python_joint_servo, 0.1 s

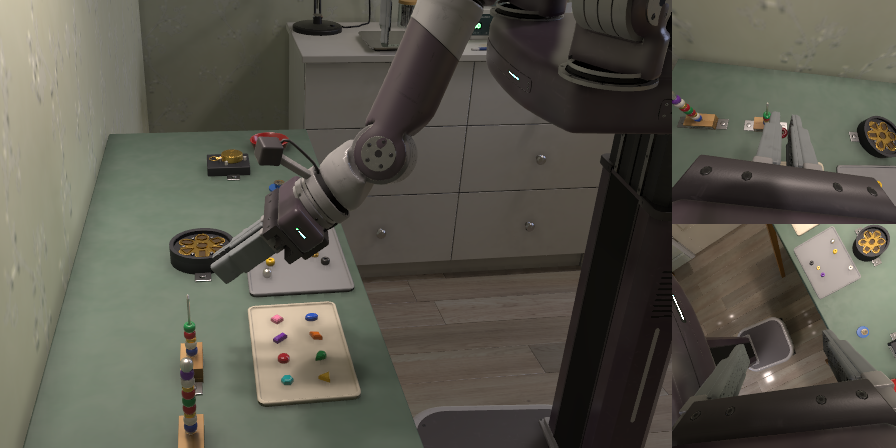R joints -13 -5 18 139 55 30 65, 280 -45 291, 6 43 -90, 98 -21 -4, 94. L joints 33 31 64 58 124 32 29, 562 398 133, 78 -2 -62, -2 -100 1, 13. Torso joints 828. Base. Camera 503 1166 582, -8 -89 -46, -100 7 3
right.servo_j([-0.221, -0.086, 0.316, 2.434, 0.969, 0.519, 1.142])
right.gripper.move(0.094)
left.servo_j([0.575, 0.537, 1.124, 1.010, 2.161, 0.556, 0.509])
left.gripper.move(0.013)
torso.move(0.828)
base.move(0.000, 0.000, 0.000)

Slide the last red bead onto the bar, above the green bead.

right.servo_j([-0.220, -0.086, 0.315, 2.434, 0.967, 0.519, 1.142])
left.servo_j([0.585, 0.626, 1.036, 0.951, 2.127, 0.516, 0.572])
left.gripper.move(0.000)
